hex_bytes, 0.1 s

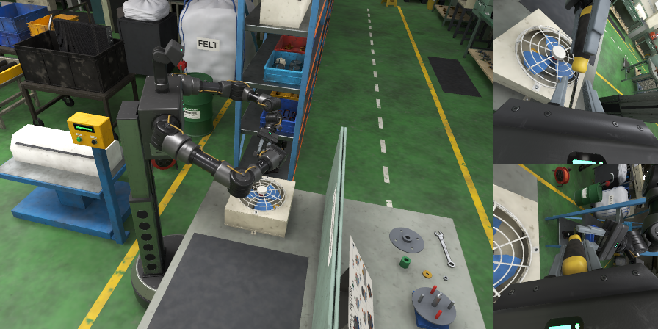R 140 1069 1530, -21 49 85, -10 -87 48, 29. L 129 1095 1591, -30 54 -79, -90 -43 4, 29. Base. Camera 1363, 2 60 80, 100 -4 0

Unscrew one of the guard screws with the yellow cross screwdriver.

800800800800800800FFF800800800800800800BA4800800800
